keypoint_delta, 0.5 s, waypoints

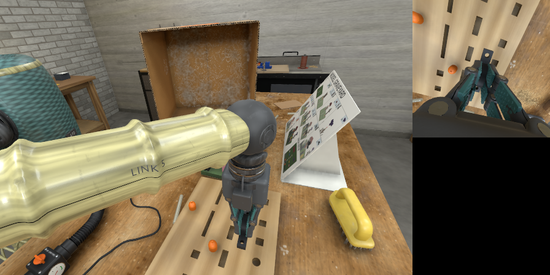R 53 380 275, 0 100 0, 94 0 -33, 11. Base. Camera 479, -4 51 86, 100 8 0

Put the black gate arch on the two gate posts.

R495434570505501497496501500 B500500500
